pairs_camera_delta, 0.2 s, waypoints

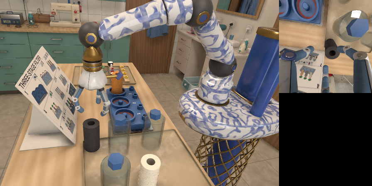R -161 50 670, -9 86 50, -13 48 -86, 71, tips 0 -43 146, 38 22 146, -38 22 146. Base. Camera 552, 9 -87 -49

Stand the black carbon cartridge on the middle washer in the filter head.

position x=-5 y=+24 z=-18 rotation rx=-0.5 ry=+1.4 rz=+1.0 thumb thumb_x=+0 thumb_y=+0 thumb_z=+0 index index_x=+0 index_y=+0 index_z=+0 middle middle_x=+0 middle_y=+0 middle_z=+0 | base forward=+0 left=+0 turn_left=+0.0
